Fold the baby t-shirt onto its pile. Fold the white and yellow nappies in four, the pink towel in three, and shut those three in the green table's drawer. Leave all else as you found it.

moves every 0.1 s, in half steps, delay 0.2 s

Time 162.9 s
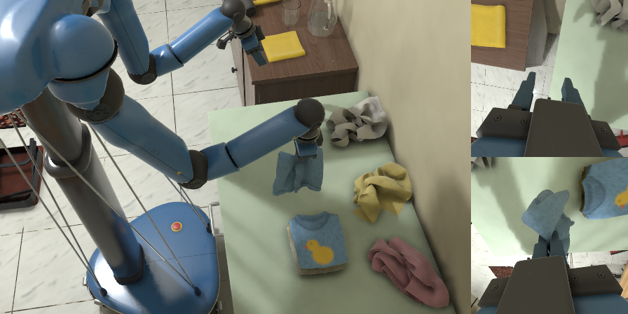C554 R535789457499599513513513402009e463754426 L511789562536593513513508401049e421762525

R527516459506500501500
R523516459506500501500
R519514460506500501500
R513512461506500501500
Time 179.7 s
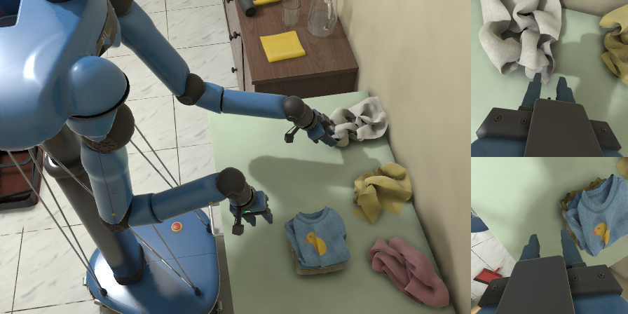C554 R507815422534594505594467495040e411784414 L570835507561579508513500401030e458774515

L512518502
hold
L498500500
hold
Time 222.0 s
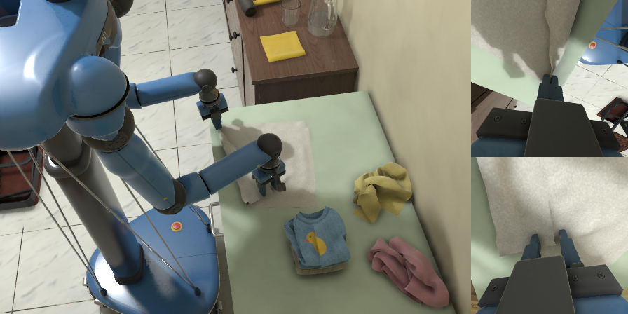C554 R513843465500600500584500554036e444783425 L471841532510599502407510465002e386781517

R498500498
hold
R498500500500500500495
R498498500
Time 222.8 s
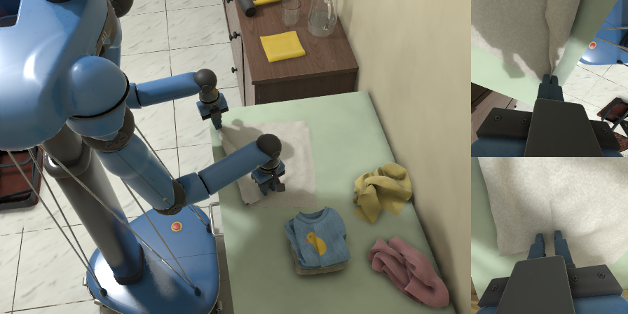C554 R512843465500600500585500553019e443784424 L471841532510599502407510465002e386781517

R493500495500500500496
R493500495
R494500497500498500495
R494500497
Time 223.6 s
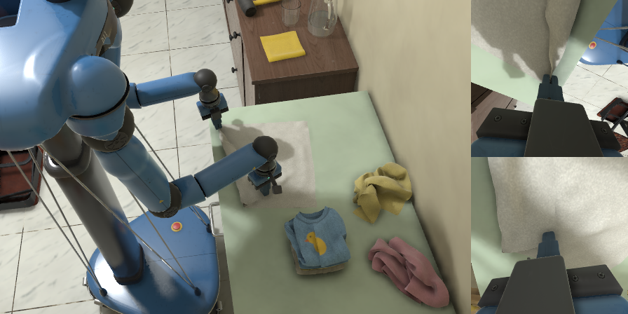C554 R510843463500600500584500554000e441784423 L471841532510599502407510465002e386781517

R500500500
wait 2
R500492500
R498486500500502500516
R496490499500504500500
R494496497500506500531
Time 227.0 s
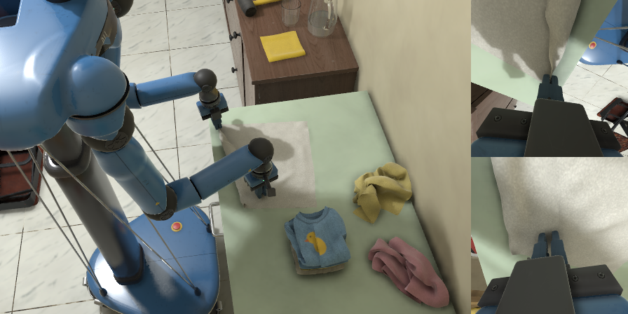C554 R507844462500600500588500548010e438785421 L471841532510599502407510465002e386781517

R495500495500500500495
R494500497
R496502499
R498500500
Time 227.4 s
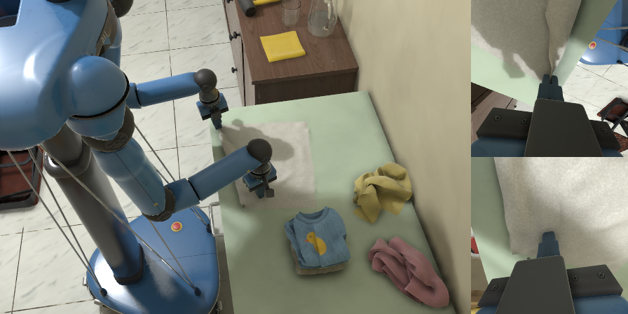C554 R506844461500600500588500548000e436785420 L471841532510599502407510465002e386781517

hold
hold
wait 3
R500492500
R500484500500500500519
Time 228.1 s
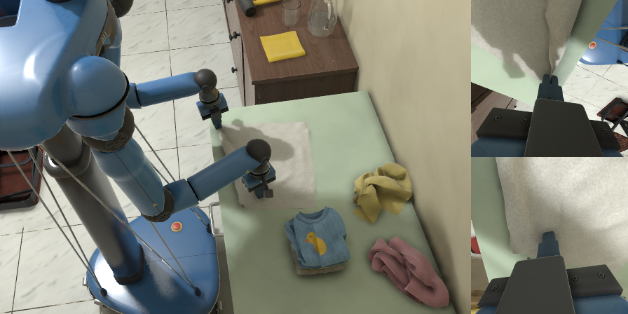C554 R505844461500600500588500548000e436785420 L471841532510599502407510465002e386781517

R504486502500502500500
R509496507500504500537
R511500509500504500500
R509500507500504500500
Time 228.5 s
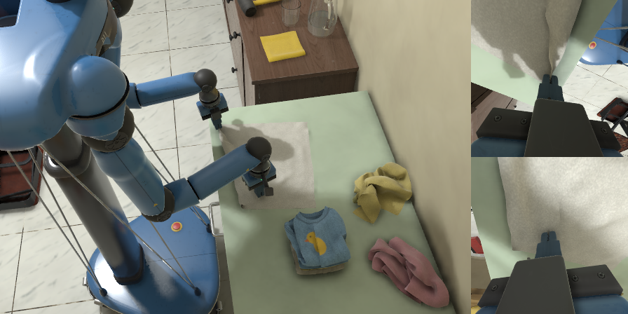C554 R506841462500600500589500546016e437785421 L471841531510599502407510465002e386781517

R505500505
hold
hold
hold
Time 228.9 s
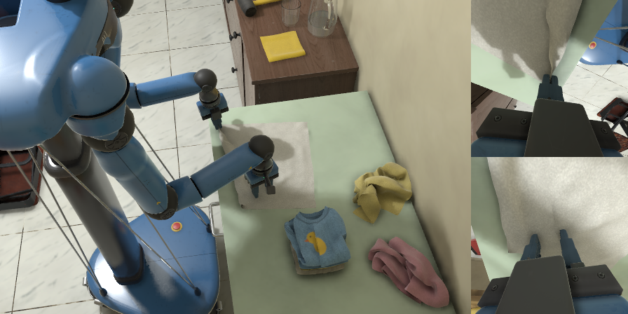C554 R507841463500600500589500545037e439784422 L471841532510599502407510465002e386781517

R500506500
R500512500
R500512500
R500508500
R500504500
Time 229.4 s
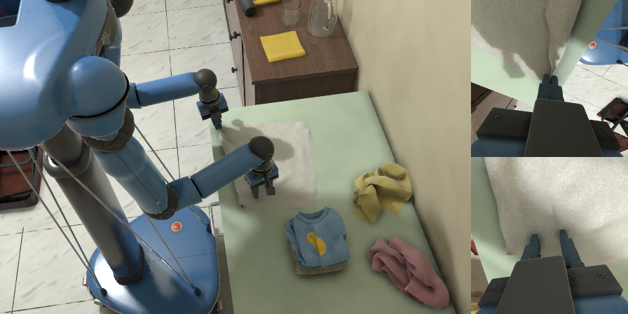C554 R507843463500600500589500545037e439784422 L471841532510599502407510465002e386781517

R500504500500500500497
hold
R498504498500500500490
R496504498
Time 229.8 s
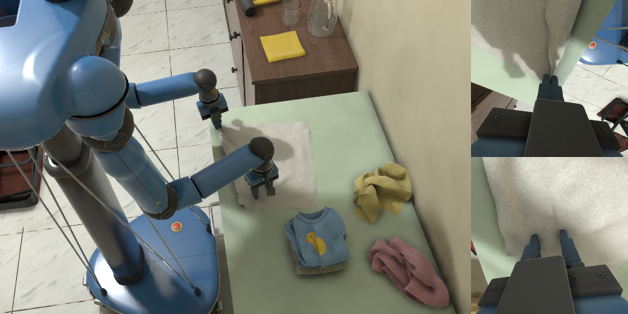C554 R507844463500600500589500545034e439784422 L471841531510599502407510465002e386781517

R494504497500500500493
R493504495
R493504495500500500490
R491504495
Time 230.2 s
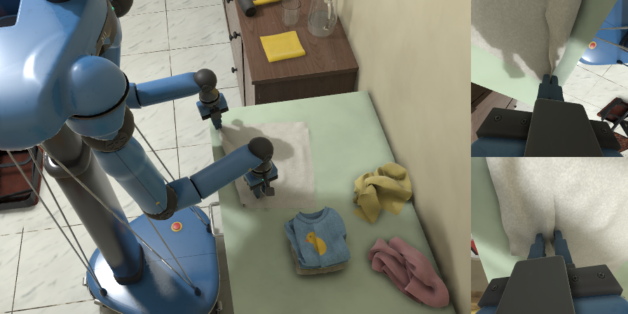C554 R507844462500600500589500545020e438785422 L471841532510599502407510465002e386781517

R493504495500500500497
R491504495
R491504495500500500495
hold
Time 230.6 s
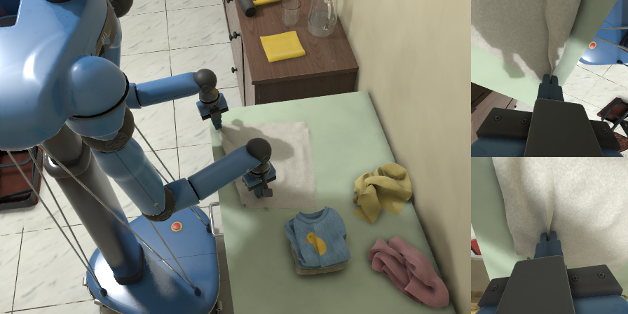C554 R505844462500600500589500545004e437785421 L471841532510599502407510465002e386781517

R492504497
hold
R496504498
hold
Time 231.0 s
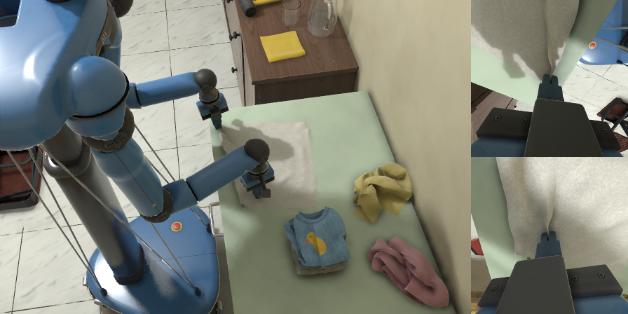C554 R504844461501600500589500545002e436785420 L471841532510599502407510465002e386781517

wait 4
R501494496500506500500 L512484500500502500500
R503484492500510500500 L524466501500506500500
R507476493500510498500 L530458502500508500500
R509472493501510496500 L534458500500508500500
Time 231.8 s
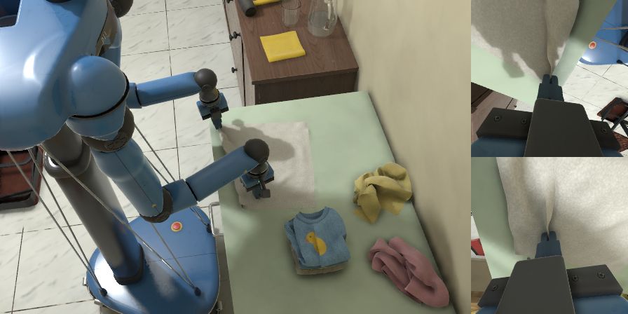C554 R504843461500600500590500544002e435785420 L472840532510599502407510466002e387782518

R509472491501510496500 L538458501500508500500
R509470491501512496500 L540462501500508502500
R509468491501514496500 L544466502502508500500
R511466489501514496500 L550470502502508498500
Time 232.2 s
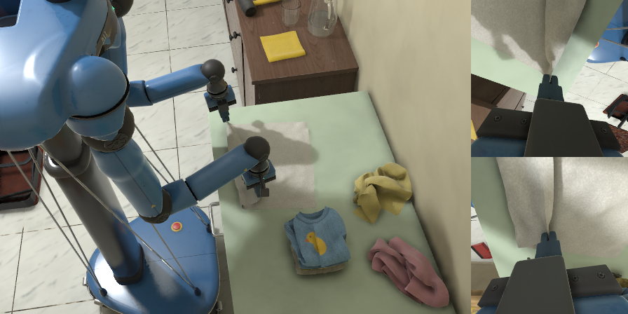C554 R506837459503600500593497536002e435785419 L479830532511599501405510472002e395784519

R514464488503516494500 L558472501501508496500
R516464488503516494500 L563474500501510496500
R515472490501514494500 L564480500502510496500
R519480490501514494500 L564488502502508498500
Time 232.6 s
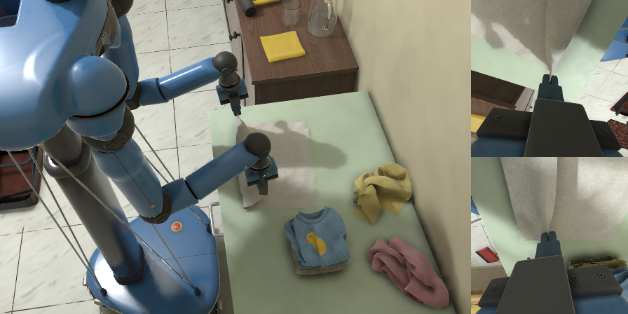C554 R508830457506600501596493526002e435785419 L491823532512599502403512478002e407785521

R525490491503514494500 L564496502500508498500
R529498494502512496500 L563504500500510498500
R535502496501510496500 L563510500502510500500
R541502497501510496500 L562514502502510500500
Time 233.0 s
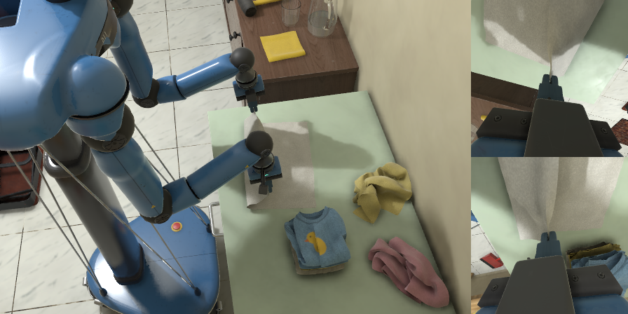C554 R513825454511599502598489514002e437785420 L507821532513599502402514485002e424785523

R543502497502508496500 L560518502502510498500
R545504498502506498500 L557520499500508498500
R545508498500506500500 L553520499500506500500
R543512497500506502500 L550522500502506502500
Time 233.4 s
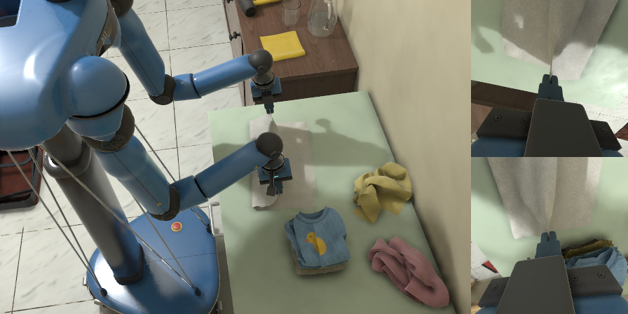C554 R522826454513599502599486507002e444784422 L520825532513599502401513493002e436783524

R543520497499506504500 L548526502501506504500
R545526498501506506500 L546528502499506506500
R540530499499504506500 L540528501499504506500
R536530501499504506500 L536528501499502508500
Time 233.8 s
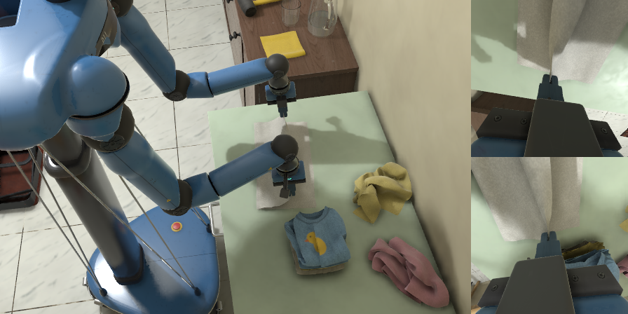C554 R532830453511599501599489503002e453781425 L531830533511599502401511498002e447779525

R528528500499502508500 L530526500499502508500
R524526499499500508500 L524526499499500508500
R520524501499500508500 L520524501499500508500
R516520500499500508500 L516520500499500508500
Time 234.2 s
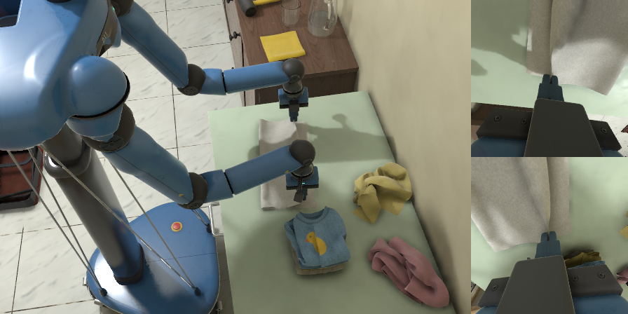C554 R539836453506600501600494501002e460778426 L538836533505600501400505499002e455775525

R508512501 L508512501
L502502500
hold
hold
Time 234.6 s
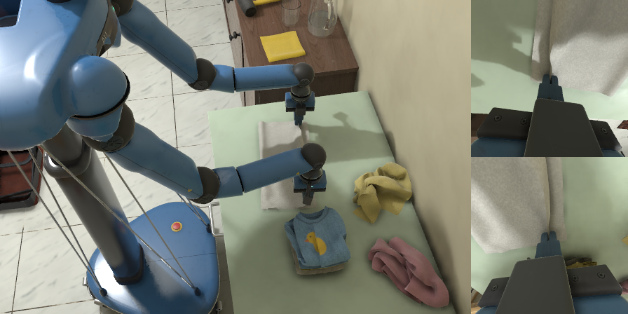C554 R543841453500600500600500501002e467775428 L542841533500600500400500499002e463771526

hold
hold
R502500500500500502500
hold
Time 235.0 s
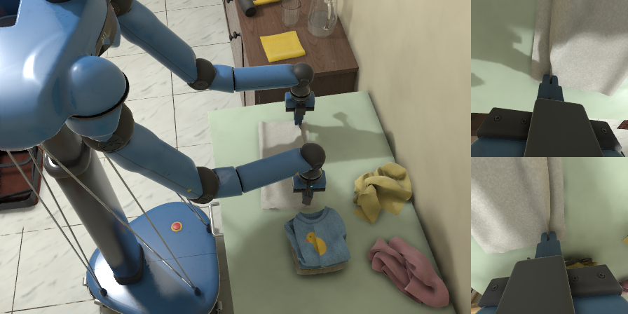C554 R542840453501600500600499501002e467775428 L542840533500600500400500499002e463771526

hold
hold
hold
R501506496 L500506500
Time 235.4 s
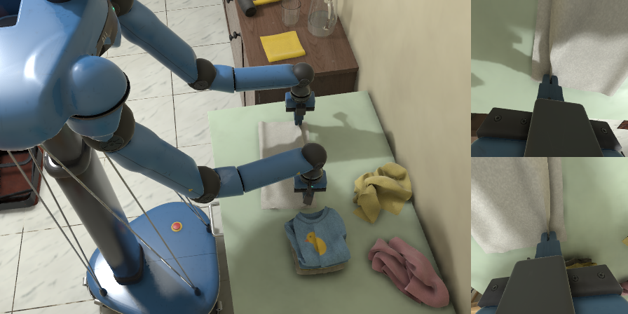C554 R543840453500600500600500501002e467775428 L542840533500600500400500499002e463771526

R505510495500500500510 L502512500500500500510
R509508495500500500506 L506508501500500500506
R510502499500500500516 L508502501500500500516
R510500499 L510498499
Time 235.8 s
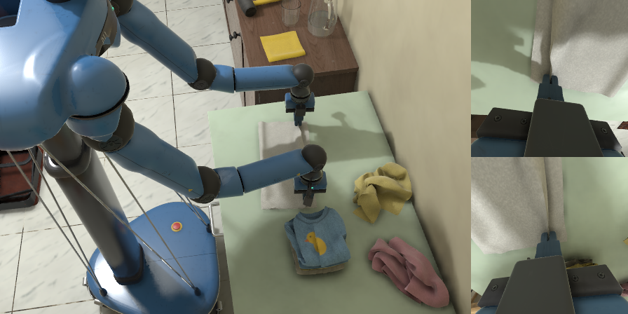C554 R543842453500600500600500501002e468775428 L542842533500600500400500499002e463771526

R510498499500500500524 L512498500500500500522
R510498501 L512498500
R512498502500500500526 L512500500500500500519
R510498501 L510498499
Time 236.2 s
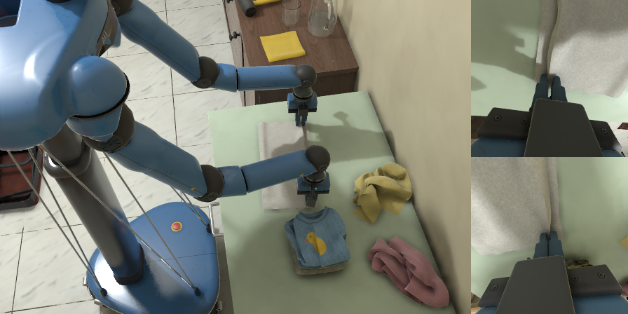C554 R546842452499600500600501501017e471773429 L544842533500600500400500499024e466768526

R504500501 L506498501
L502500500
hold
hold
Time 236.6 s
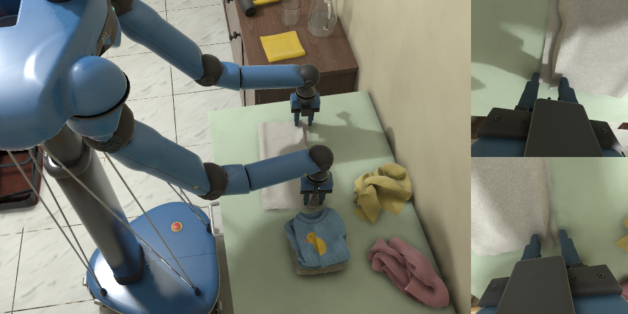C554 R547842453499600500600501501036e472772429 L546842533500600500400500499036e468767526

R500500500
hold
hold
R510502499 L512502500
R520504499 L524504501
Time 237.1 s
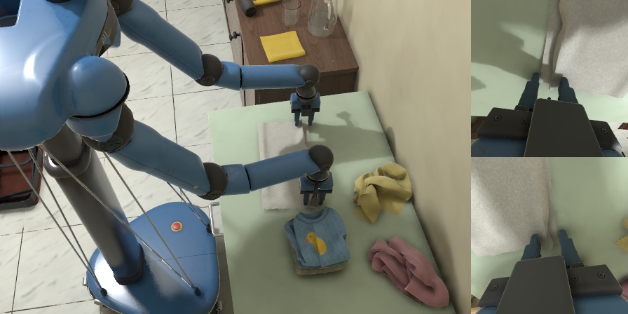C554 R548842453499600500600501501036e472772429 L546842533500600500400500499036e468767526

R524502499 L528502500
R522500501 L524500499
R518498500 L520498501
R512496500500500498500 L516496500
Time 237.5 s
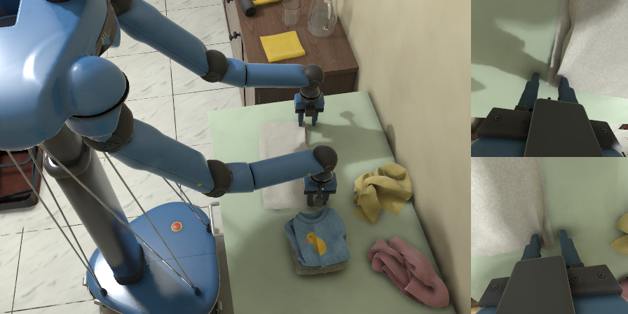C554 R551843453499600500600501501036e476770430 L550843533500600500400500499036e474763527

R508486499 L510486499500500498500
R504474501501498496500 L508476501501500494500
R502462500501496496500 L504470501501500492500
R500458500501494494500 L502464498501500492500
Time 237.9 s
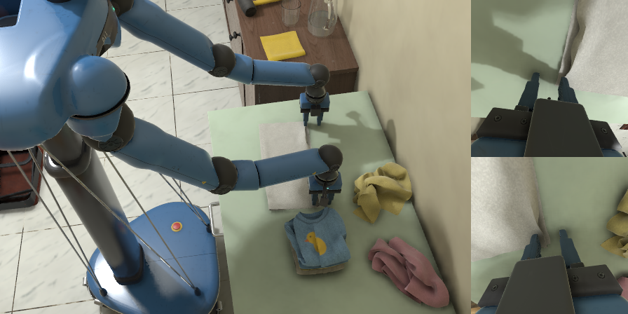C554 R555841453501600500600499501036e478768430 L554841533501600500400501499036e477760527

R502458498501492494500 L499470496501498494500
R502464498501490496500 L495478491501494496500
R502466498501486496500 L488480482498488498500
R502466498499482494500 L483482474496482498500
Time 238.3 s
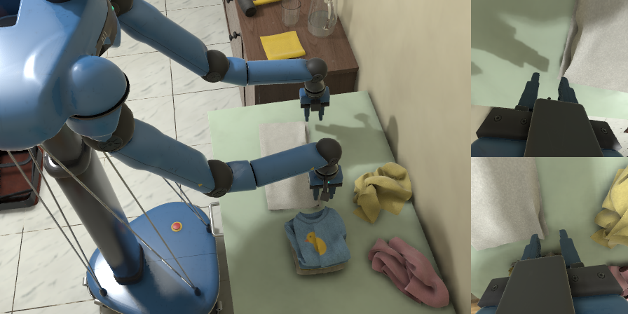C554 R555832453505600501600495507036e475770429 L555834532506600501400506498036e472764526

R502464498499480494500 L478482467496476498500
R501464496499478494500 L473482462496472498500
R501466494499476494500 L471484456494470497500
R502468496499474494503 L470486454494468499503
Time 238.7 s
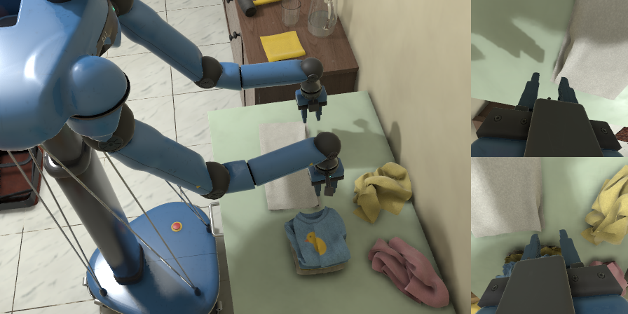C554 R555825452508600501598492519036e474771429 L551831527508600500401508485036e467768524

R502472496497474494500 L468488452494466499500
R503474494497474494500 L468488450494464499500
R501476494497472496500 L470490448494464499500
R501480494497472496500 L470492448494466499500
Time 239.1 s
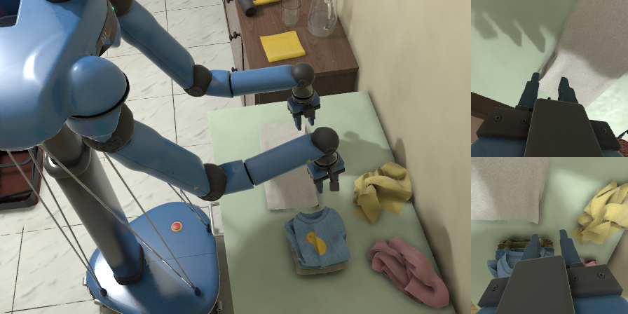C554 R556817451514599502591487539039e472772428 L544827516510599498410508458036e457774520

R501484494497474496500 L474496450494468501500
R501488494497476496500 L476498451496470501500
R503492492496476498500 L480500451496472501500
R504494488496476498500 L482502451496472501500
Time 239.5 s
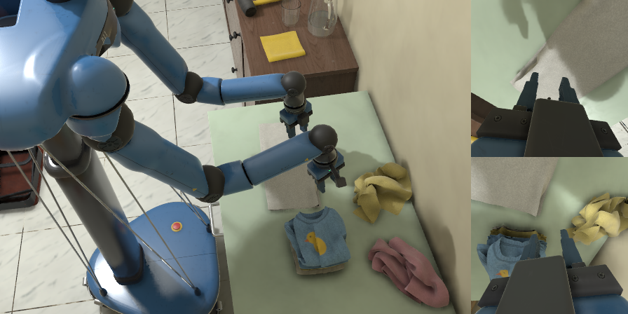C554 R556814450516599502582485556039e471773427 L538826506511599497422506438039e453776517

R502494484496476498500 L483502447498472504500
R502496482496478498500 L483504443498474504500
R503496480496478498500 L483504441498474504500
R503496478494476497500 L483506441499474506500
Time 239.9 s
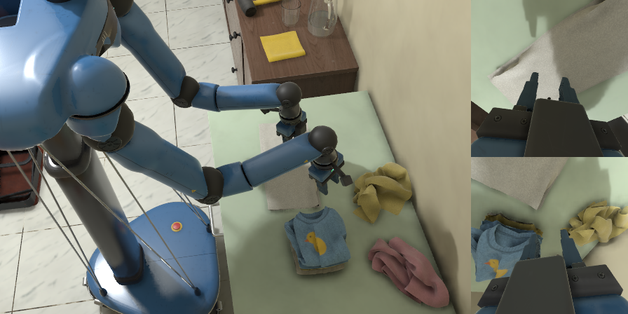C554 R557812448518598503570485570039e471773426 L534826495510599497437504422039e451777514

R503496474494476497500 L486508440499474506500
R504496472496476499500 L486508438499472504500
R501498474496476499500 L484510439499472506500
R501498474494476497500 L485508442499474506500
